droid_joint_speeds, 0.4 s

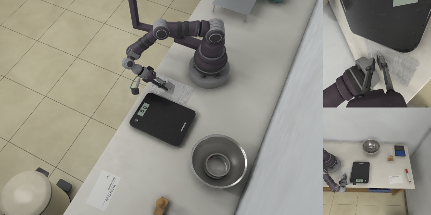R joints 64 79 13 61 -39 87 -33, 162 -119 31, -20 74 -64, 17 -62 -77, 12. Camera 759 216 1066, -42 -26 -87, -46 89 -4

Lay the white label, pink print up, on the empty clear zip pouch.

[0.06, 0.21, 0.22, -0.46, 0.18, 0.34, -0.07, 0.87]
